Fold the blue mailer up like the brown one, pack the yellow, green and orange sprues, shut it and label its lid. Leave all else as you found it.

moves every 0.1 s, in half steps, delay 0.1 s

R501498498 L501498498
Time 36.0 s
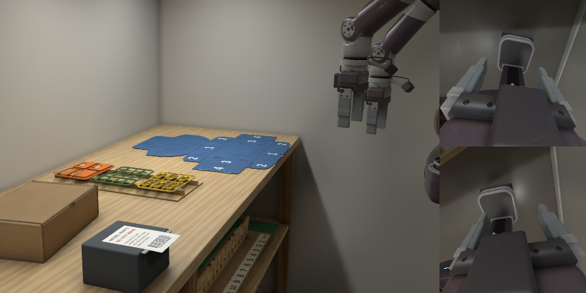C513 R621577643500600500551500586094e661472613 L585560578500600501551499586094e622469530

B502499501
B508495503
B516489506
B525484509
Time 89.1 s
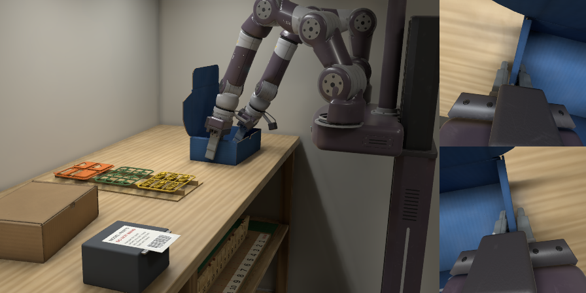C513 R515605714458586529538488592020e574497694 L494605655471596497533513594020e539491635

L489504495510498534504
L491506496506496532500
L491506496502494523500e538534483
L494506495
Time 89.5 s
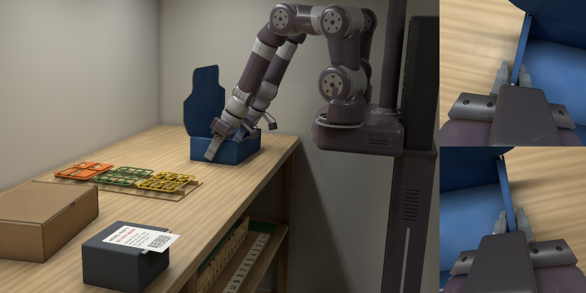C513 R515605714458586529538488592020e574497694 L493605656452587506531510595020e550498628

hold
hold
hold
hold
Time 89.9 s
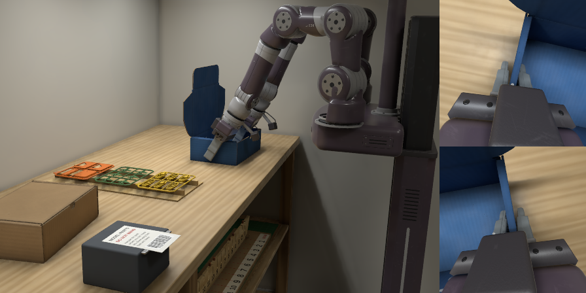C513 R515605714458586529538487592020e574497694 L492605656450586507530510595019e551498627

L496510494495496506508
L496514494
L496518494
L496520494496496507508
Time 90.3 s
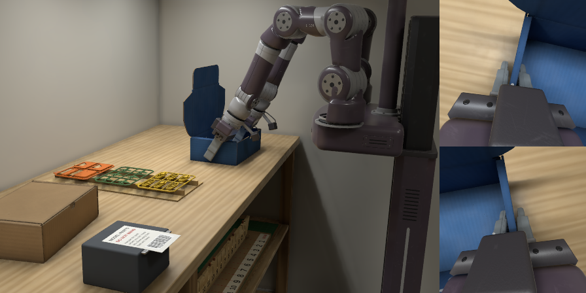C513 R515605714458586529538487592020e573497694 L492605656449586506530511595020e551499627

L496520494
L496520494497496505508
hold
L496520496
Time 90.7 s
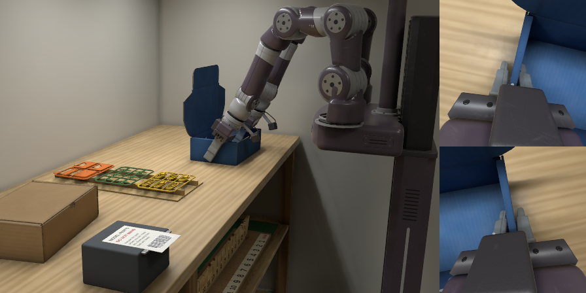C513 R515605714458586529538488592020e573497694 L492606655449586506530511595021e551499628

hold
hold
R500504504506506505504 L493510492496496509504
R498500504510512507500 L492502489495494511500
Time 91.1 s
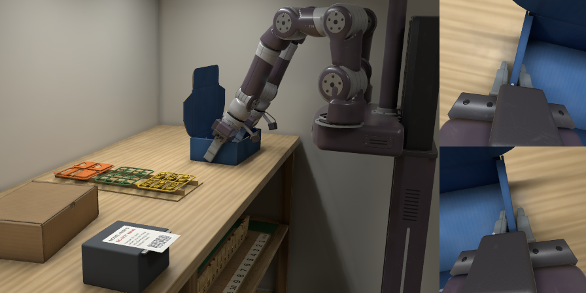C513 R515605714458586529538487592019e573497694 L492606655449586506530511595020e551499628

R498498504 L492500489
R500498504513508504518 L492498489495494511516
R500496504 L492498489
R500494504 L495496493
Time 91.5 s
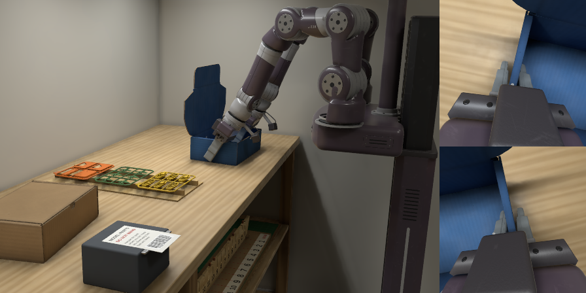C513 R515604714457584532541487590036e575497693 L492605655447584505529512595036e553500627

L496498496496496504500
R501494503503504499500 L500494496497498501500
R513468497497502487500 L511470492493498487500
R523440494490502475500 L520442487488498474500
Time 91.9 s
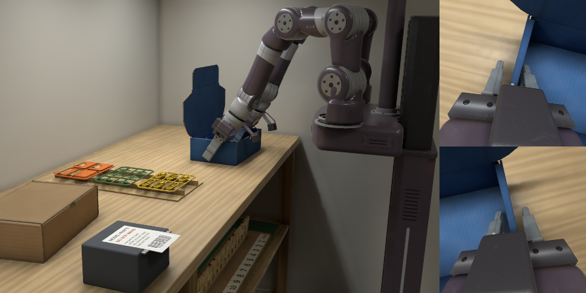C513 R515604714458584534543485589036e574496692 L492605654446584502527515595036e553499627

R521428493488500470500 L521432488487498469500
R513434496488500470500 L516436490489500468500
R504446487487500471500e479444507 L508446484491500469500e483458503
R498456472487500473490e496478503 L501454471493500470491e482466482
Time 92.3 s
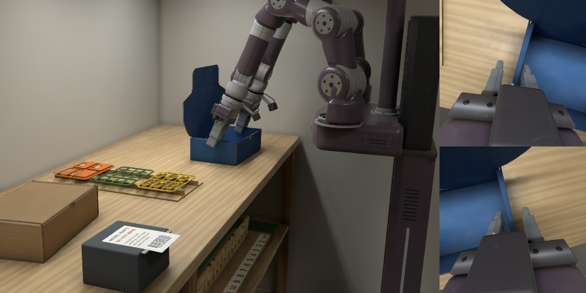C513 R519590713477594527540484590036e567476694 L496591652466594495530516594036e546480630

R487470440487498482500 L495468455498500477500
R474484413487496489492 L486484435504500484489
R464496397489498495500 L477496421505500489500
R460500393488498496493 L472498417505500489493
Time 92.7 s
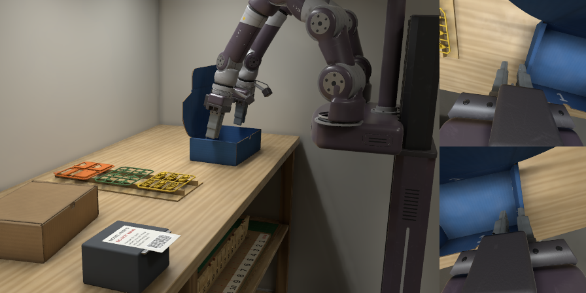C513 R515585699489598518536487592021e565476688 L494586642480598495533512594020e542476622

R461500394488498496500 L474498418504500491500
R462498396487498498495 L476498419504500491495
R462496396487498498500 L476498419504500491500
R462496396487496498500 L475496420504498491500
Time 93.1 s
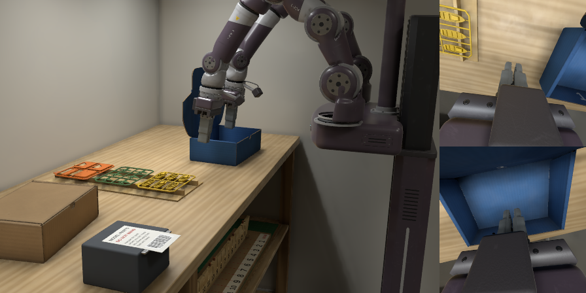C513 R507585677491599510535493593007e560480679 L488586624487599499533505594007e537476612

R473498424 L482498442503500495500
R488500465 L493498474501500498500
R500500496497500501500
R503498504
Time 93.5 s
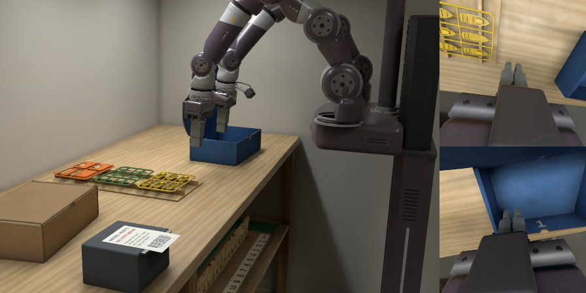C513 R502585664492599506534497594007e557483675 L484586614491600501533502594007e535477607

hold
hold
hold
R504498502
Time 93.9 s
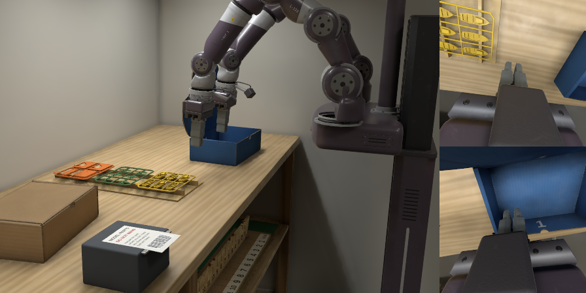C513 R502585664492599506534498594007e557483675 L484586615491600501533502594007e535477608

R503498504
hold
hold
hold
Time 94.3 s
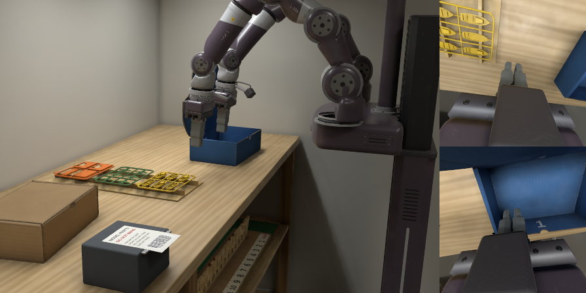C513 R502585665492599506534498594007e558483675 L484586615491600501533502594007e535477608

B500505500
B500515500
B500529500
B501543501
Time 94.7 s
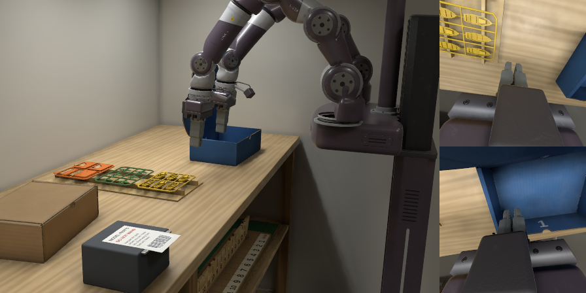C513 R501585660491600505534498594007e556483670 L483585611491600500533503594007e534477602

B501554501
B501561501
B501564501
B501564502
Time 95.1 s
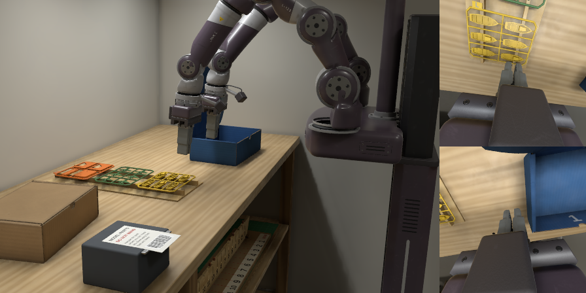C513 R494585639492599506533498594007e550483653 L476586589491600501533502594007e528477585

B501561502
B501555501
B501545501
B500533501
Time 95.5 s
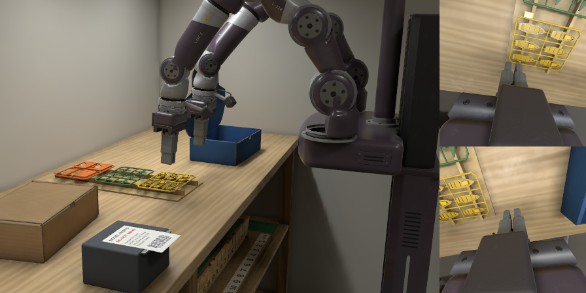C513 R485585613492599506533497594007e541483625 L468586563491600501532502595007e519477557

B500519500
hold
hold
hold
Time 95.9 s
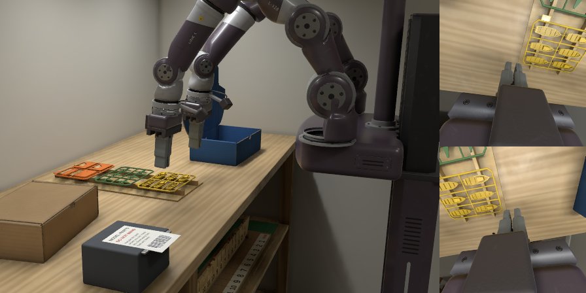C513 R484585609492599505533498594007e539482620 L467586559491600501532502595007e518476553

hold
hold
hold
hold
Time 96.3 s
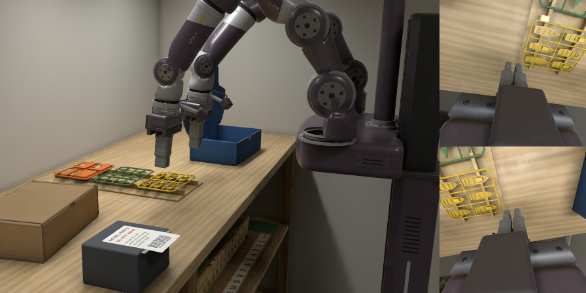C513 R484585609492599506533497594007e539483620 L467586559491600501532502595007e518477552

hold
R482532505499500506500 L484530510502500505500
R463564506499500511500 L465564516506502510500
R459578506501502512500 L457576519508502511500
